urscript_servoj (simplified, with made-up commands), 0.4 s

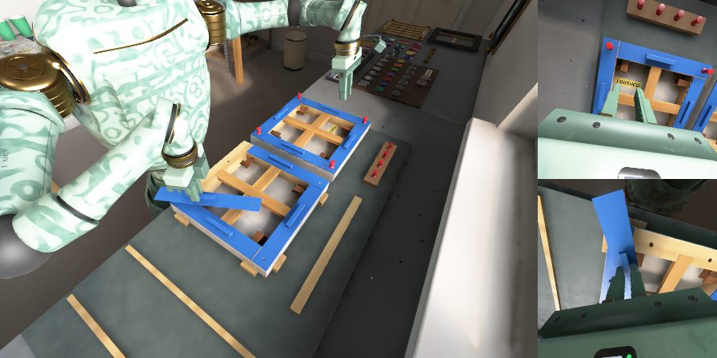R joints 79 42 -68 133 130 -133 -72, 375 -156 91, 1 0 -100, -45 89 0, 11. L joints 96 67 -74 105 120 -112 73, 523 367 163, 22 0 -98, -1 -100 0, 26. Torso joints 254. Base. Camera 720 -350 562, -36 54 -76, 82 57 1
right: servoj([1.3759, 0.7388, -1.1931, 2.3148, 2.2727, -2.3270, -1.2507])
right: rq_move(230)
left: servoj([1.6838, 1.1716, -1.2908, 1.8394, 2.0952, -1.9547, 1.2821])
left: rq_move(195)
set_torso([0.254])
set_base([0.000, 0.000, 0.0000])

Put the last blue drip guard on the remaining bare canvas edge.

right: servoj([1.3769, 0.4749, -1.2253, 2.2182, 2.3077, -2.4310, -1.7840])
right: rq_move(255)
left: servoj([1.6814, 1.1721, -1.2906, 1.8391, 2.0933, -1.9516, 1.2797])
set_base([0.000, 0.000, 0.0003])
